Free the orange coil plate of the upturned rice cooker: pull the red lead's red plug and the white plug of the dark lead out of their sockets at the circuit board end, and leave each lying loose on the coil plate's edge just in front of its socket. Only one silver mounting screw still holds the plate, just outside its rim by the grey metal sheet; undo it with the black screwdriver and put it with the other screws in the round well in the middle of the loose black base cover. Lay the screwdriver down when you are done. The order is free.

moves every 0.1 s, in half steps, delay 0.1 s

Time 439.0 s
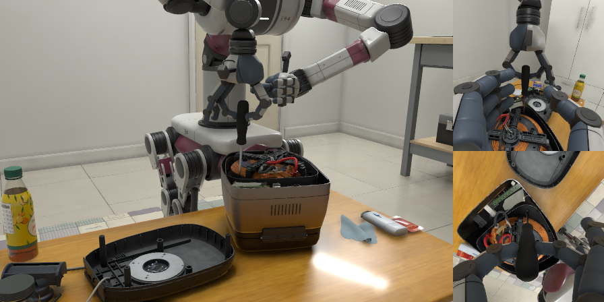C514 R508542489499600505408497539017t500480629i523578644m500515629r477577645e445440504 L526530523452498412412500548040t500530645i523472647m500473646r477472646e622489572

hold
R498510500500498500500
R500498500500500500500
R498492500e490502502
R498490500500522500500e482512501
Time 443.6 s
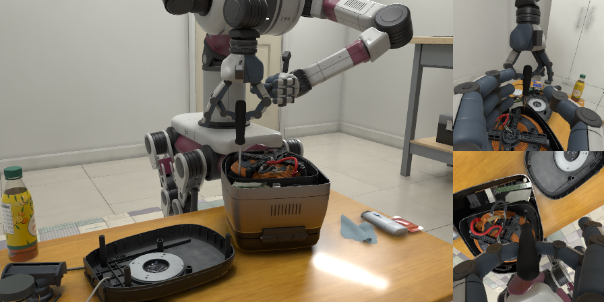C514 R508542489496600504400496504017t500480629i523576646m500515629r477575646e486415518 L526530523452498412412500548040t500530645i523472647m500473646r477472646e622489573

R500512500t500513494m500479487
R498510500502500500500t500515493m500476485
R498508500t500517492i500501500m500474483
R498508500500492500500t500519490m500471480
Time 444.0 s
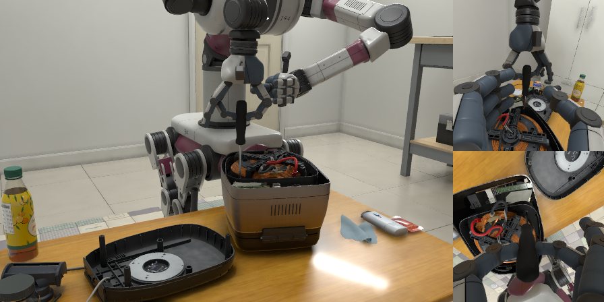C514 R508543489497600504400497504018t500480628i523577645m500515629r477577645e486415517 L526530523452498412412500548040t500530645i523472647m500473646r477472646e622490573

R500508500500456500500t500520489m500470478
R500506500500416500500
R502506500500396500500
R502506500500392500500
